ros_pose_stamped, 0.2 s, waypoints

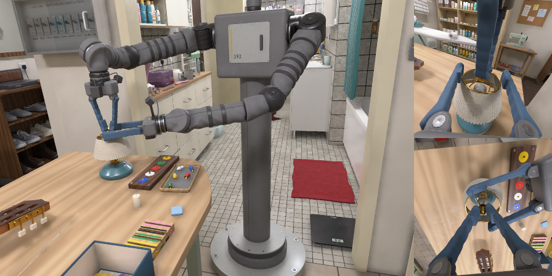R 624 -346 175, 0 0 -100, -23 97 0, 14. L 622 -342 162, 50 -86 -6, -87 -50 0, 91. Camera 1359 396 453, -85 -42 -32, -42 90 -6
right_pose: {position: {x: 0.6237, y: -0.3458, z: 0.1746}, orientation: {x: 0.117, y: -0.993, z: 0.000, w: 0.001}}
right_gripper: {position: 0.0136}
left_pose: {position: {x: 0.6215, y: -0.3415, z: 0.1617}, orientation: {x: 0.632, y: -0.365, z: 0.593, w: 0.341}}
left_gripper: {position: 0.0909}

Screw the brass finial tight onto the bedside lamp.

right_pose: {position: {x: 0.6238, y: -0.3459, z: 0.1748}, orientation: {x: 0.165, y: -0.986, z: 0.000, w: 0.001}}
right_gripper: {position: 0.0290}
left_pose: {position: {x: 0.6217, y: -0.3416, z: 0.1609}, orientation: {x: 0.632, y: -0.366, z: 0.593, w: 0.340}}
left_gripper: {position: 0.0887}
